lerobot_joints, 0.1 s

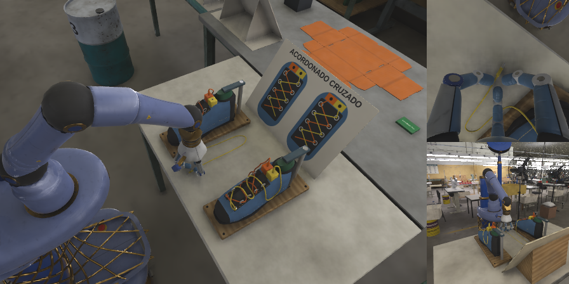R joints 44 38 38 106 -32 47 -79, 496 -115 13, -1 -1 -100, -1 100 -1, 16, tips 0 -16 132, 14 8 133, -14 8 132. Torso joints 460. Base. Camera 282 -612 856, 31 53 -79, 86 -51 0
{"j1.pos": 43.6, "j2.pos": 38.5, "j3.pos": 38.0, "j4.pos": 106.3, "j5.pos": -32.3, "j6.pos": 46.9, "j7.pos": -78.9, "grip.pos": 11, "thumb_x.pos": 0.0, "thumb_y.pos": -15.8, "thumb_z.pos": 132.3, "index_x.pos": 13.5, "index_y.pos": 8.1, "index_z.pos": 133.0, "middle_x.pos": -13.8, "middle_y.pos": 7.7, "middle_z.pos": 132.3, "t1.pos": 459.6, "forward.pos": 0.0, "left.pos": 0.0, "turn_left.pos": 0.0}

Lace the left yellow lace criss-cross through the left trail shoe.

{"j1.pos": 43.1, "j2.pos": 39.2, "j3.pos": 37.2, "j4.pos": 106.9, "j5.pos": -33.1, "j6.pos": 45.4, "j7.pos": -78.4, "grip.pos": 11, "thumb_x.pos": 0.0, "thumb_y.pos": -16.3, "thumb_z.pos": 133.0, "index_x.pos": 13.6, "index_y.pos": 8.3, "index_z.pos": 132.6, "middle_x.pos": -13.8, "middle_y.pos": 7.6, "middle_z.pos": 132.2, "t1.pos": 459.6, "forward.pos": 0.1, "left.pos": -0.1, "turn_left.pos": 0.0}
